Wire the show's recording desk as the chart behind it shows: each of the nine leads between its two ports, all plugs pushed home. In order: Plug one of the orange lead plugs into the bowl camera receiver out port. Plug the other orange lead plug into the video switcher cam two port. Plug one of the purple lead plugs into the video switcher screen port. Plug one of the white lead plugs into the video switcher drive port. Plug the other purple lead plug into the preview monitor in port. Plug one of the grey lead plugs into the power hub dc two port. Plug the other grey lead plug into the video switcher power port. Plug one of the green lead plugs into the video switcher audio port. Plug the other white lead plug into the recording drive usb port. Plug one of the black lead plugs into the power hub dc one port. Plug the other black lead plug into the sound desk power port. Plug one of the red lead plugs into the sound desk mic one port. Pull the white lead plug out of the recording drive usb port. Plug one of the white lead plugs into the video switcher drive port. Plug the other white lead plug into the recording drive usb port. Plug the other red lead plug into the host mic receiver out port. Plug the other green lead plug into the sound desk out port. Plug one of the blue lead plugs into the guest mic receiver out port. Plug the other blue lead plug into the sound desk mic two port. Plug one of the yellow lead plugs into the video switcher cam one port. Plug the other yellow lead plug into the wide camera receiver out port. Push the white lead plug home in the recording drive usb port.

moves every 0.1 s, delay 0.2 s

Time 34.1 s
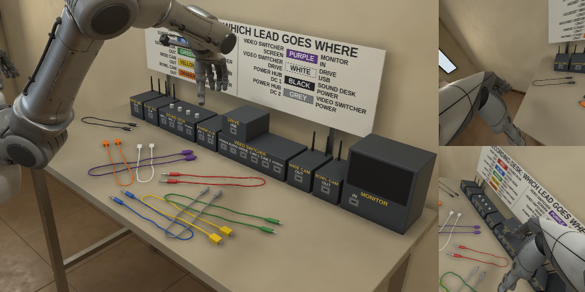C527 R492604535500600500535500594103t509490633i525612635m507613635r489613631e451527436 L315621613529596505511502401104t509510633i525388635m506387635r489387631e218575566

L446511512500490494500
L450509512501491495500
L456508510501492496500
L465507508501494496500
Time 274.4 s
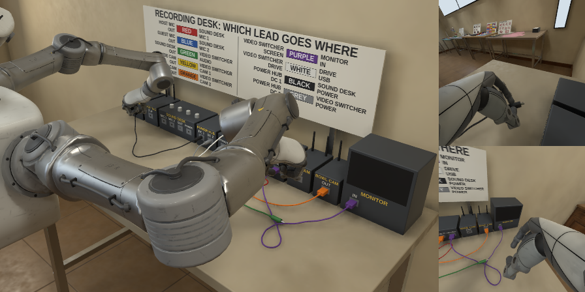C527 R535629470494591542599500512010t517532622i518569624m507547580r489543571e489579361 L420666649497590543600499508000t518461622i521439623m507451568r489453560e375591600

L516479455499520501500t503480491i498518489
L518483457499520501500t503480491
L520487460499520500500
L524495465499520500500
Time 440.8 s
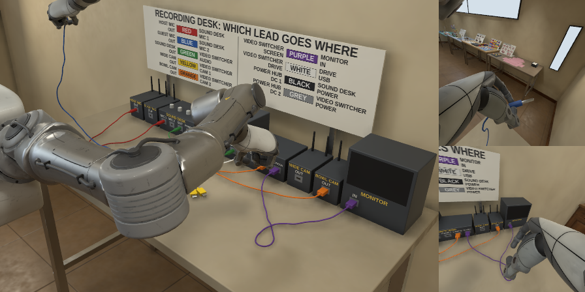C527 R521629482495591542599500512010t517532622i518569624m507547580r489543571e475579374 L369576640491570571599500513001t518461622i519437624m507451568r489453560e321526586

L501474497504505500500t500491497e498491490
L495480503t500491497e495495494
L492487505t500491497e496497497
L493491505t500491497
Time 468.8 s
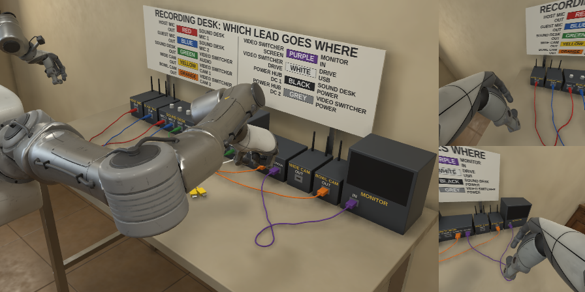C527 R521629482495591542599500512010t517532622i518569624m507547580r489543571e475578374 L359629632542591498496500400007t517466622i518432623m507453580r489457571e254575579

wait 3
Rt500499501i499502502
Rt498493507i498511508
Rt495478512i497527512
Rt494465510i499532509
Rt494468503i500526502
Rt497480499i501515498
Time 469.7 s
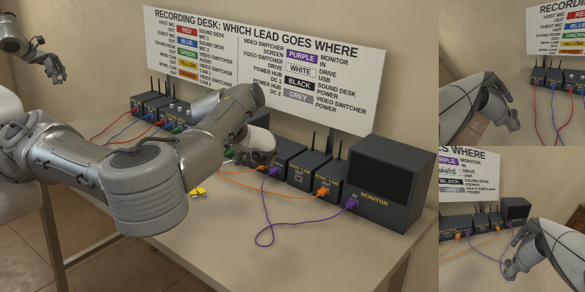C527 R521629482495591542599500512034t513518633i515590635m507547580r489543571e475578374 L359629632542591498496500400007t517466622i518432623m507453580r489457571e254575579

Ri501508498
Rt499496499i500504499
hold
R498500500500502500500t501503500i500493501
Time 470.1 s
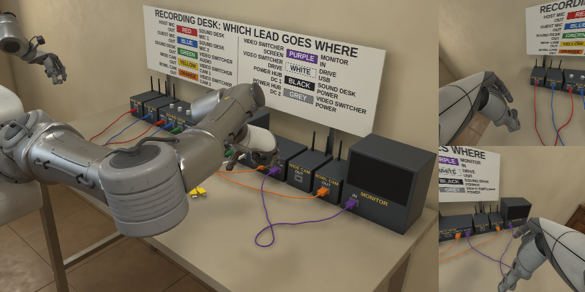C527 R521629482495591542599500512072t509491633i517612634m507547580r489543571e475578374 L359629632542591498496500400007t517466622i518432623m507453580r489457571e254575579

R496502504500506500500t501507500i500490501
R492504508500512500500t502510501i500488501
R488507514500520500500t502510500i500490500 L499500499
R485509518500526500500t502510500i500490500
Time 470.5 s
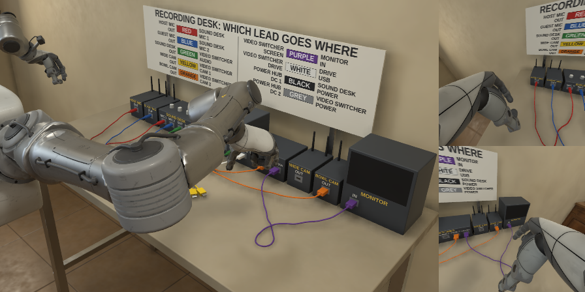C527 R520630484498590543600501503061t510497634i516602635m507547580r489543571e477576377 L359629632542591498496500400007t517466622i518432623m507453580r489457571e254575579

R483510521499529499500t502511500i500490500
R482511521499529499500t502510500i500489500
R482511522499530500500t502511500i500489500e528462586
R483511522499530500500t502511500i500489500e522469591 L499499499500501500500
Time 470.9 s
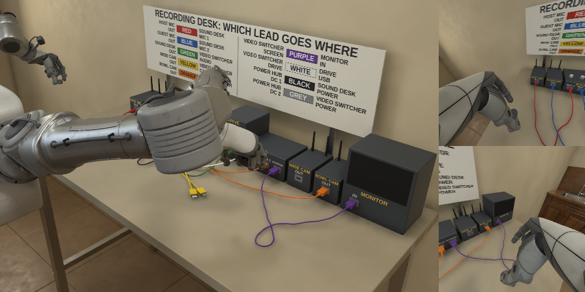C527 R514634492515590540594500465041t512511634i516588636m507547580r489543571e489561399 L359629632542591498496500400007t517466622i518432623m507453580r489457571e254575579

R483511521499531500500t502509500i500489500e516479590
R482512521499531500500t501508501i500495500e512490585
R483511522499530500500t501507501i500496500e507498579
R483512522500530501500t499501500i500494499e503505572
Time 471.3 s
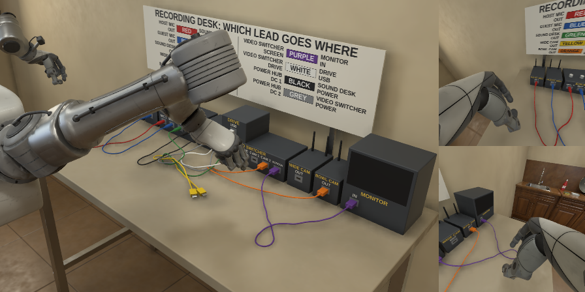C527 R508639501530590530570500429023t514522634i516576636m507547580r489543571e496552434 L359629632542591498495500400007t517466622i518432623m507453580r489457571e254575579

R484512522500530501500t500500499i500499500
R484512522500530501500t501502500i499500500
R484511521500530500500t501510498i501493498m500500499r500500499
R485511521500530500500t500499500i500501500m499500500
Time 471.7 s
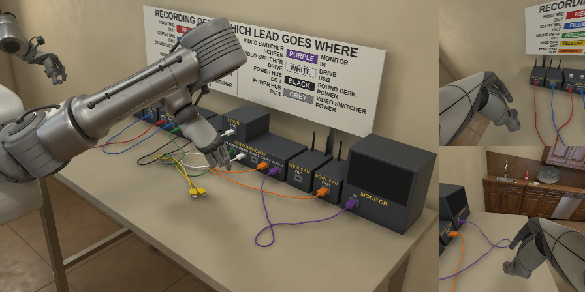C527 R502644510540590515534500406019t514525634i516573635m507547580r489543571e497556461 L359629632542591498495500400007t517466622i518432623m507453580r489457571e254575579

R486512522500530501500t500499500i500502500r500500501
R486513522500529501500t499497501r500500501
R486512521501529500500
R486511521501529500500t500501500e495521528
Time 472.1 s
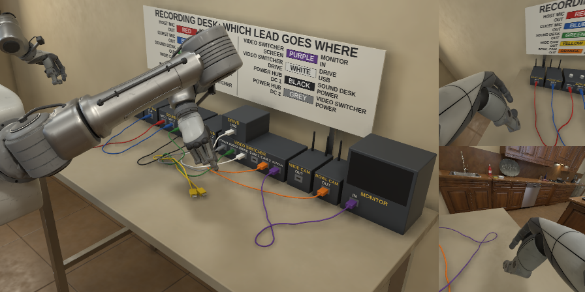C527 R496649519542590495491499400017t515527634i517573635m506548580r489543571e496564478 L359629632542591498495500400007t517466622i518432623m507453580r489457571e254575579

R487511521501530501500e495522526
R487512521501530501500
R487512521501530500500
R487512521501530500500
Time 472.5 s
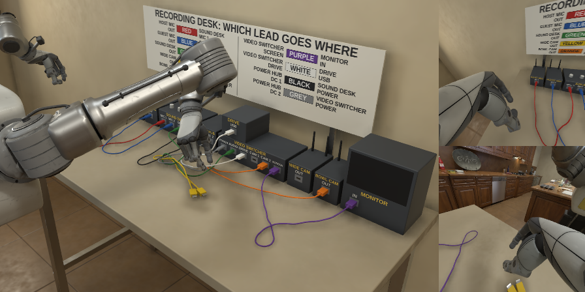C527 R489654527537590478450499414017t515528634i517573635m506548580r489543572e494573489 L359629632542591498495500400007t517466622i518432623m507453580r489457571e254575579

R488512521501529500500
R488512520502529500500
R488512520502530500500
R489514518502529500500
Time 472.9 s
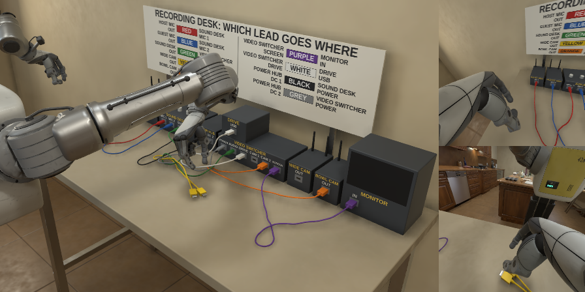C527 R483659536525590465418500442016t515528634i517574635m506548580r489543572e493583494 L359629632542591498495500400007t517466622i518432623m507453580r489457571e254575579

R492522513501524500500
R495527507501518500500
R498525501501510500500
R499520497502504501500
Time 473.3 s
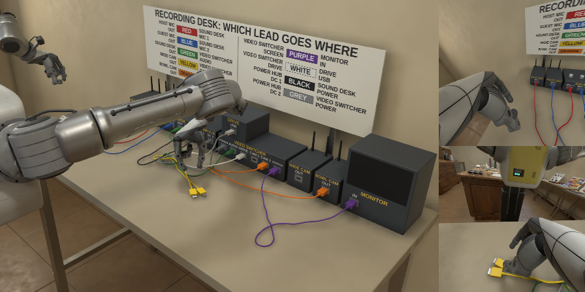C527 R479667542512590458403500474017t515528634i517574635m506548580r489543572e494593495 L359629632542591498495500400007t517466622i518432623m507453580r489457571e254575579

R500514496
R501510496501501500500
R501506497
hold
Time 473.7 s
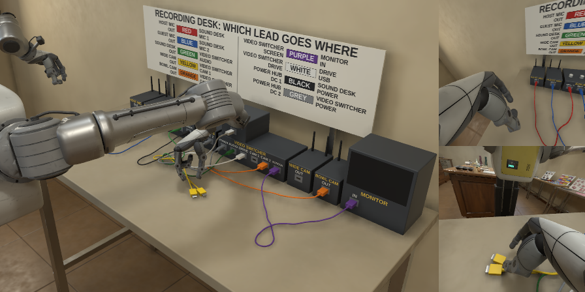C527 R479674542509590458402500478017t515528634i517574635m506548580r489543572e494597495 L359629632542591498495500400007t517466622i518432623m507453580r489457571e254575579

R500501498
hold
hold
hold
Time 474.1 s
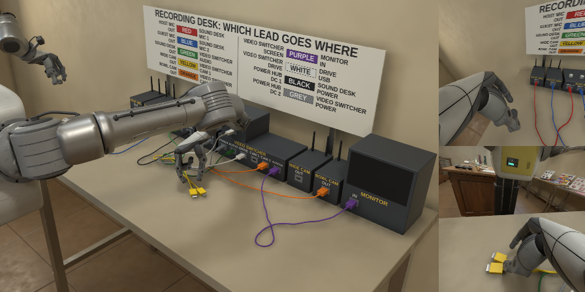C527 R479675541509591459402500478017t515528634i517574635m506548580r489543572e495598494 L359629632542591498495500400007t517466622i518432623m507453580r489457571e254575579

hold
hold
R500499498
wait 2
R501501489
R502503480500499500500
R503505473e509493483
R503506473e509494482
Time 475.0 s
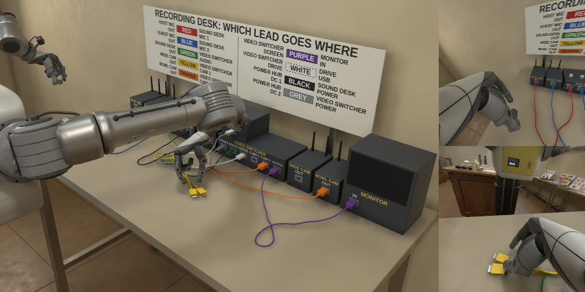C527 R479676538510591459403500478017t515528634i517574635m506548580r489543572e496597491 L359629632542591498495500400007t517466622i518432623m507453580r489457571e254575579

R502508477500499500500 Le502501503
R502511484
R502511493 L500499499
R502508501
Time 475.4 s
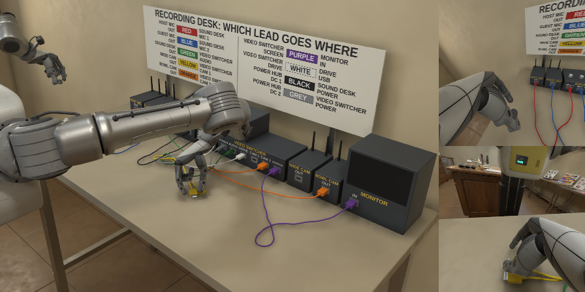C527 R480680529510591459403500476017t515528634i517574635m506548580r489543572e500596485 L359629632542591498495500400007t517466622i518432623m507453580r489457571e254576579

R504504504
R505501504
R500500505
R495500507
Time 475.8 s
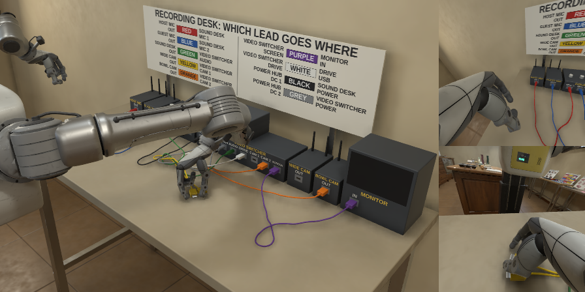C527 R482682530510591459403500477016t515528634i517574635m506548580r489543572e499598487 L359629632542591498495500400007t517466622i518432623m507453580r489457571e254576579

R493499510
R495499512
R496500513
R497501510
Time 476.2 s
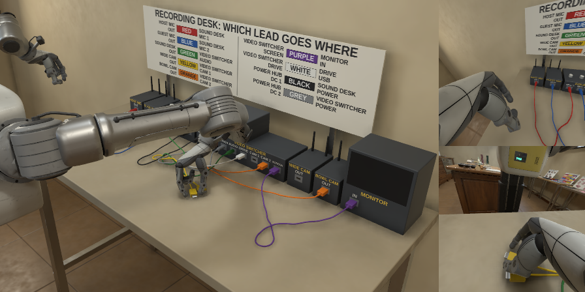C527 R480682535510590459403500476016t515528634i517574635m506548580r489543572e497599490 L359629632542591498495500400007t517466622i518432623m507453580r489457571e254576579

R498502505
R499502501
R500501499
hold
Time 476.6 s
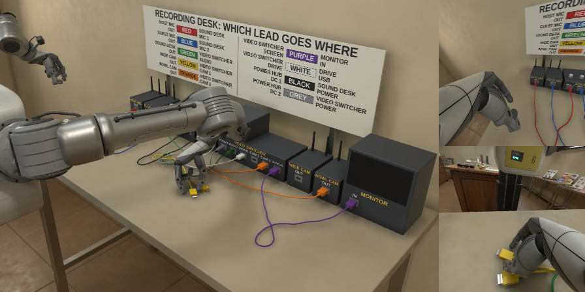C527 R479683538510590459403500476016t515528634i517574635m506548580r489543572e495601493 L359629632542591498495500400007t517466622i518432623m507453580r489457571e254576579

hold
Rt500502500i499498500
Rt501504500i500496500
hold
R500501498i500496500
Rt501504500i500496500m500500501
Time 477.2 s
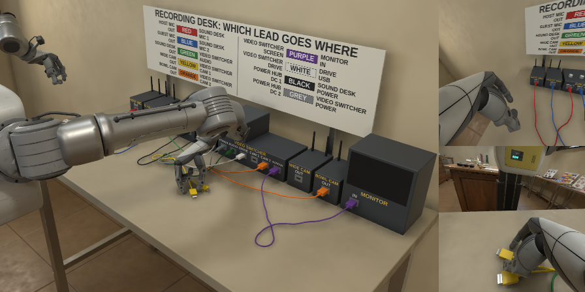C527 R479683538510591459403501476014t515529634i516571635m506547580r489543572e495601493 L359629632542591498495500400007t517466622i518432623m507453580r489457571e254576579

Ri500496500
Ri500496500
Rt500504500i500495500
Rt501510497i502490497m500500499r500500499
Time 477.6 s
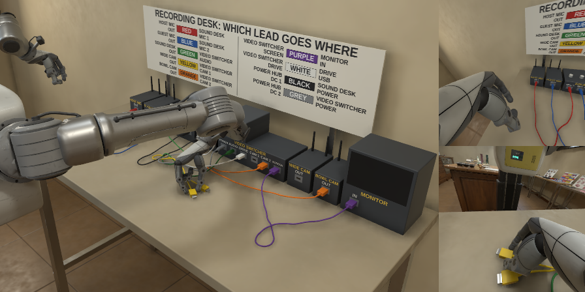C527 R479683538510591459403501476009t515532634i517567636m506547580r489543572e495601493 L359629632542591498495500400007t517466622i518432623m507453580r489457571e254576579

Rt502522493i503480492m500500496r500500497
Rt503531487i505472486
Rt503530488i505474488m500500497r500500497
Rt503531488i505473488m500500497r500500497
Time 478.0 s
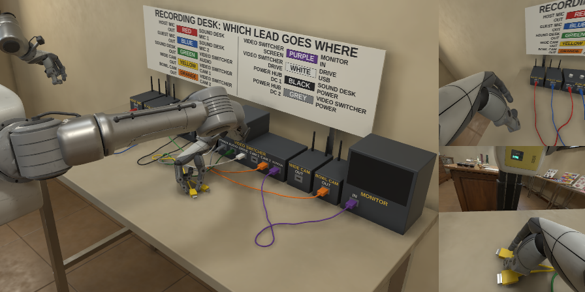C527 R479683538510591459403500476006t516533634i517564635m507548577r489543569e495601493 L359629632542591498495500400007t517466622i518432623m507453580r489457571e254576579

Rt503530488i504472487m500500497r500500497
Rt503530488m500500497r500500497
Rt503530488m500500497r500501497
Rt503530488m500500497r500501497
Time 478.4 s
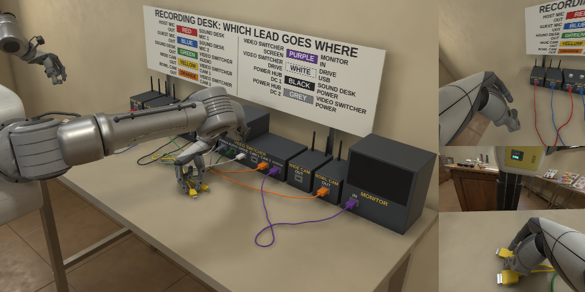C527 R479683538510591459403500476006t516534634i519565635m507548574r489543565e495601493 L359629632542591498495500400007t517466622i518432623m507453580r489457571e254576579

R500498498t503530488i503472487m500500497r500501497
R500491498t503530488m500500497
R500481498t503525491i502476490m500500497r500501498
R501469499500497500500t502517495i502484495m500501497
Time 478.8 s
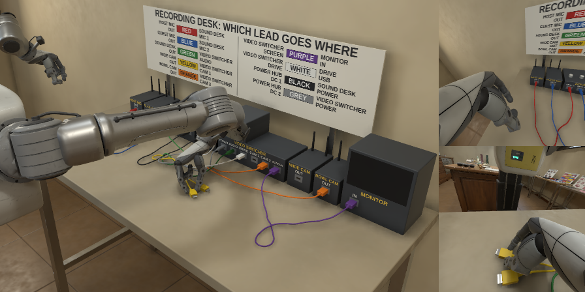C527 R479682538510591459403500476006t516534634i518565635m507548570r489545562e495600493 L359629632542591498495500400007t517466622i518432623m507453580r489457571e254576579

R503464500500492500500t502514496i502488496r500501499
R508469503500483500500t502516496i503485495r500501499
R513478506500474500500t502519494i503481493
R515482508500470500500t503523492i504479491
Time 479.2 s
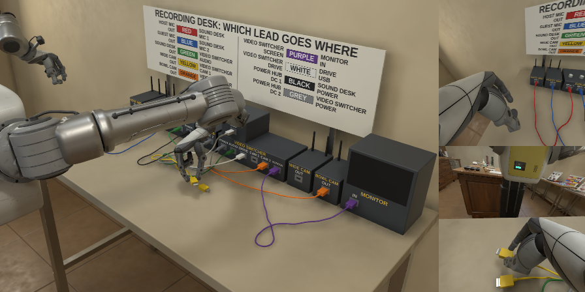C527 R481669539515591461406500465007t516534634i517565635m507549567r489546560e495592494 L359629632542591498495500400007t517466622i518432623m507453580r489457571e254576579

R515483507499468500500t503526490i504476489
R515484506499468499500t504528489i505473488
R516484505499468499500t504530488i505472487
R516484505500468499500t504530488e487479511
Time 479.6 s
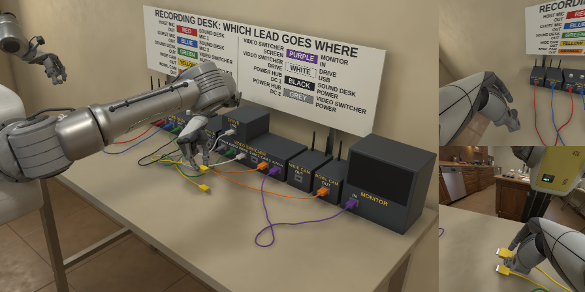C527 R488662543530591471431500428006t516534634i517565635m507549567r489546560e489586501 L359629632542591498495500400007t517466622i518432623m507453580r489457571e254576579

R516485506500468499500t504530488e488477508
R516487506500468499500t504530488
R516491506500468499500t504530488
R517495505500468499500t504530488
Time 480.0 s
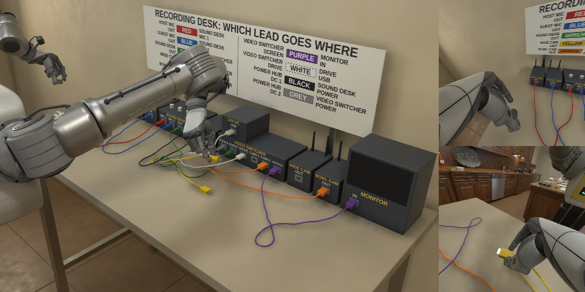C527 R495657546540591488469501405006t516534634i517565635m507549567r489546560e485577503 L359629632542591498495500400007t517466622i518432623m507453580r489457571e254576579

R518499505500469499500t504530488
R518503505500469500500t504530488
R518507506500468500500t503530488
R518511506500468499500t503530488
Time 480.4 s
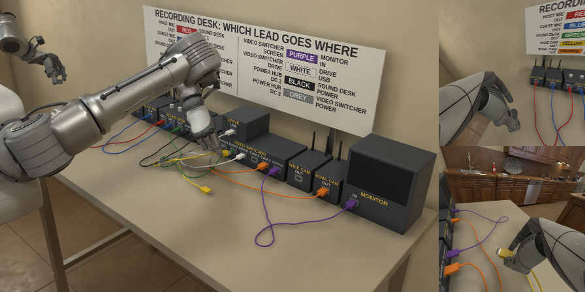C527 R502656550542591506513501401006t516534634i517565635m507549567r489546560e485570500 L359629632542591498495500400007t517466622i518432623m507453580r489457571e254576579

R518514506500468499500t503530488
R519517507500469500500t503530488
R521520510500473500500t503530488
R522524514501482500500t503530488
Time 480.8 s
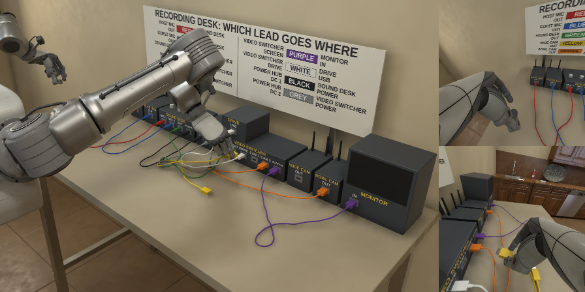C527 R510662554535591523555500417006t516534634i517565635m507549567r489546560e488568496 L359629632542591498495500400007t517466622i518432623m507453580r489457571e254576579

R522525517501490500500t503530488
R518521517t503530488
R513515513t503530487
R509509509t503530487
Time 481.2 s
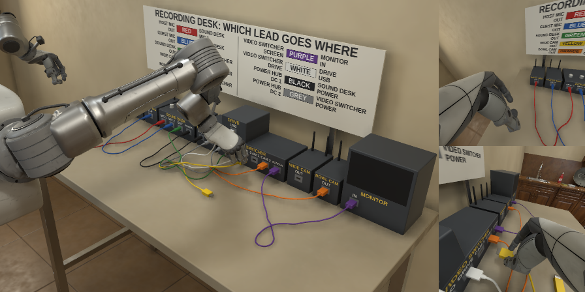C527 R518671561531591529569500428006t516534634i517565635m507549567r489546560e489576497 L359629632542591498495500400007t517466622i518432623m507453580r489457571e254576579

R507505506t503530488
R505503503t503529488
R503501501t503529489
Rt502521493i504480493
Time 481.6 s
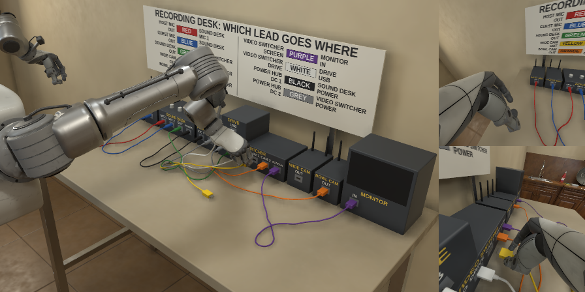C527 R521674565531591529569500428006t516534634i517565635m507549567r489546560e489579499 L359629632542591498495500400007t517466622i518432623m507453580r489457571e254576579

Rt501513496i502487496r500501500
Rt501513496
Rt501513496
Rt501513496
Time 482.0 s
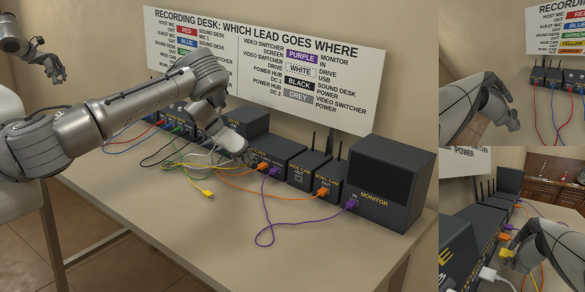C527 R522674565531590530569500428007t516534634i517566635m507549567r489547560e489580499 L359629632542591498495500400007t517466622i518432623m507453580r489457571e254576579

Rt501514496
R501499500t501514496
R504499503t501514496
R506500505499500500500t501514496
R506500505t501514496
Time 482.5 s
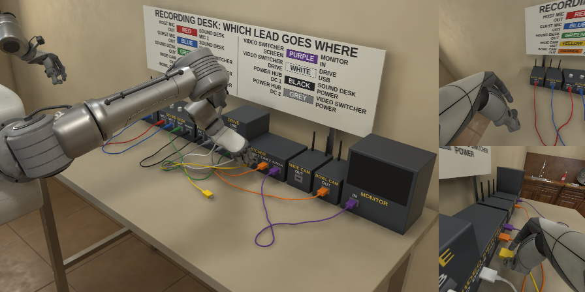C527 R522674566531590530569500428007t516534634i517566635m507549567r489547560e489580500 L359629632542591498495500400007t517466622i518432623m507453580r489457571e254576579

R505499504t501514496r500499500
R504499502t501514496
R503499501t501514496
Rt501518495i503483494
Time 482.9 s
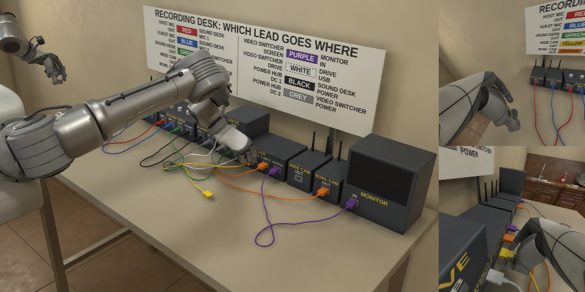C527 R524674568531591529569499428007t516534634i517566635m507549567r489547560e488582501 L359629632542591498495500400007t517466622i518432623m507453580r489457571e254576579

Rt502521493i504480492
Rt502524492i504477491
Rt502527490i504474489
Rt503529489i505473488
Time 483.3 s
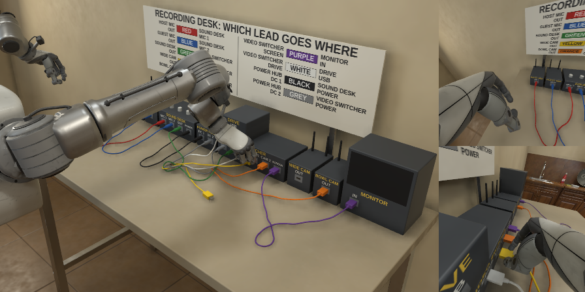C527 R524674568531591529569500428007t516534634i517565635m507549567r489546560e488582501 L359629632542591498495500400007t517466622i518432623m507453580r489457571e254575579

R502500500501500499500t503530488i504471487
R502501501502500499500t503529488i502471486
R503501501502499498500t503530488
R505501502502499498500t503529488
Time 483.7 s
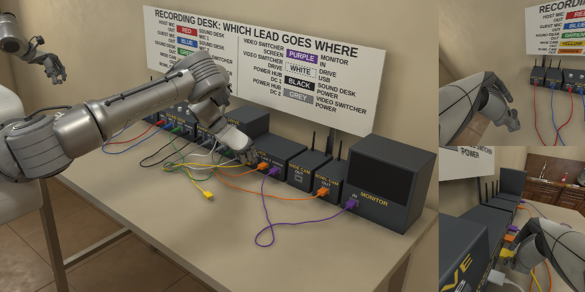C527 R524674568531590529569500428006t516535634i517565635m507549567r489546560e488582501 L359629632542591498495500400007t517466622i518432623m507453580r489457571e254575579

R506500503502499498500t503529488
R506501504t503529488
Rt503529488
Rt503530488
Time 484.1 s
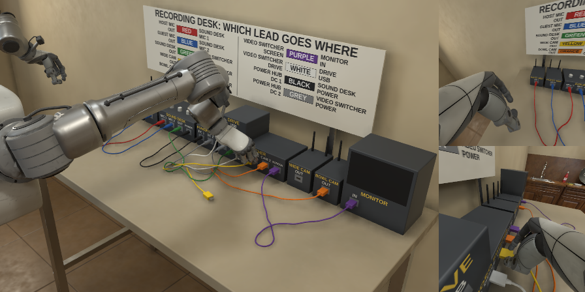C527 R526675569533589531570500428006t516534634i518565635m507549567r489546560e488582502 L359629632542591498495500400007t517466622i518432623m507453580r489457571e254575579

Rt503530488
R503500500t503530488
Rt503530488
Rt503530488
Rt503530488
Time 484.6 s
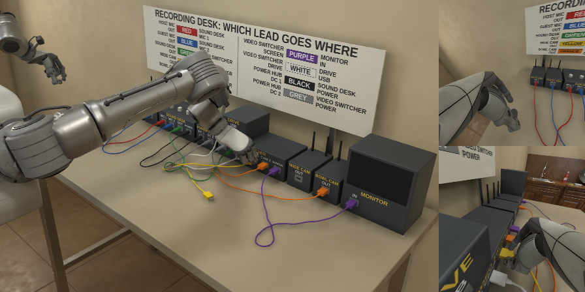C527 R525675569533589531570500428006t516534634i518565635m507549567r489546560e488582502 L359629632542591498495500400007t517466622i518432623m507453580r489457571e254575579

Rt503530488
Rt503528489i504473488
Rt501514496i501486496
R502499500t500499500i500500501
Ri501500500
Ri501500500
Rt500500499i500500499
Rt500499499i500501499
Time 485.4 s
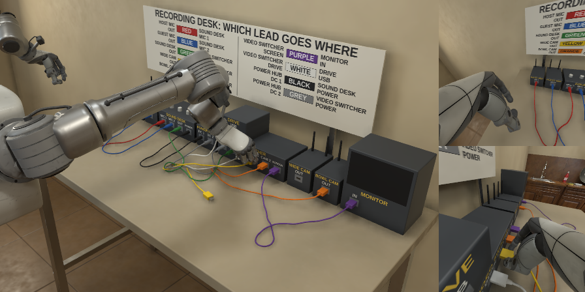C527 R526675569533589532570500429009t515532634i518567636m507549567r489546560e488582502 L359629632542591498495500400007t517466622i518432623m507453580r489457571e254575579

Rt500497500i500504499
Rt499497500i500505499
Ri500503500m500500501r500499501
Rt500499500i499501500m500499506r500498505
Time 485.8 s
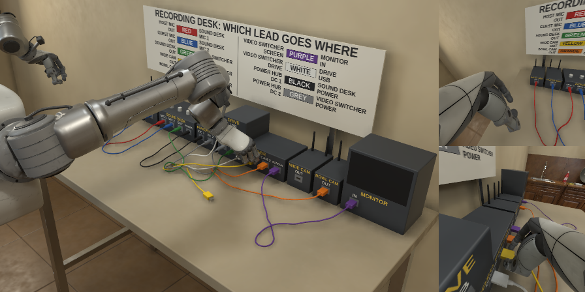C527 R526675569533589532570500429012t515530634i518569635m507549567r489546560e488582501 L359629632542591498495500400007t517466622i518432623m507453580r489457571e254576579

Ri499500501m500498508r500499507
R499500498m500498508r500500507
Ri499500500m500500505r500499506
Rm500501505
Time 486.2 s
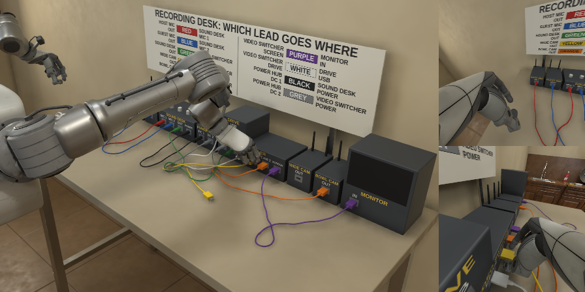C527 R526675569533589532570500429015t515528634i517572635m507547574r489545566e488582501 L359629632542591498495500400007t517466622i518432623m507453580r489457571e254576579

R499494497m500500502r500499503
R497486495m500500502e498489499
R492478490m500500502
R484474484500501501500
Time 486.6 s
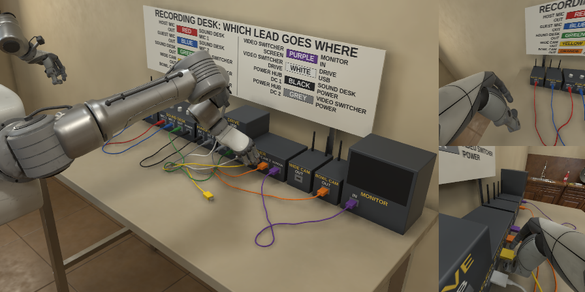C527 R526673569533589532570500429015t515528634i516572635m507547579r489544571e488580501 L359629632542591498495500400007t517466622i518432623m507453580r489457571e254576579

R477476477500508501500
R471481472500517501500
R466487470499524501500
R465491471499528501500
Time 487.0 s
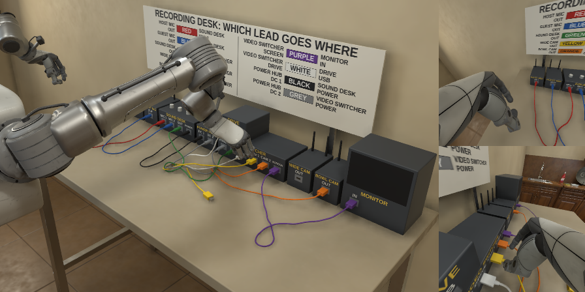C527 R518664562535589530565501424015t515528634i516572635m507547580r489544571e488570497 L359629632542591498495500400007t517466622i518432623m507453580r489457571e254576579

R465493471499529501500
R466494471499530501500
R468495473499530501500
R472497477499530501500
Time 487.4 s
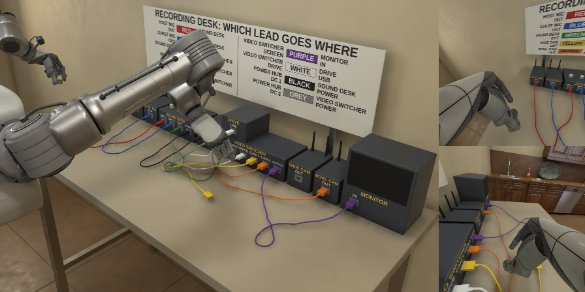C527 R504660549543589515531501405015t515528634i516572635m507547580r489544571e486570498 L359629632542591498495500400007t517466622i518432623m507453580r489457571e254576579

R476498482499530501500
R480500486500530501500e502512503
R485502490500530502500e503515503
R489503493500530502500e504517502
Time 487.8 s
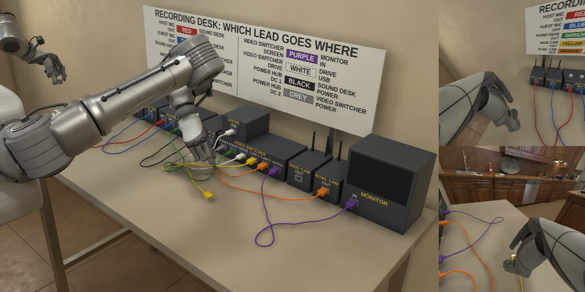C527 R493659540545589496490501401015t515528634i516572635m507547580r489544571e487573499 L359629632542591498495500400007t517466622i518432623m507453580r489457571e254576579

R493504497500530501500
R496506501500530501500
R498507503501529501500
R499508503501529501500
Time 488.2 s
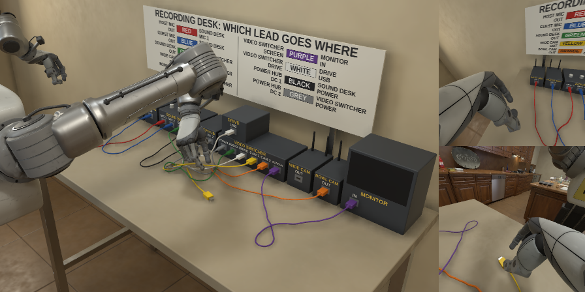C527 R489660538538590478449500414015t515528634i516572635m507547580r489544571e489580499 L359629632542591498495500400007t517466622i518432623m507453580r489457571e254576579

R501514501501526500500
R502522498501521500500
R502525496501513500500
R502522496501507501500
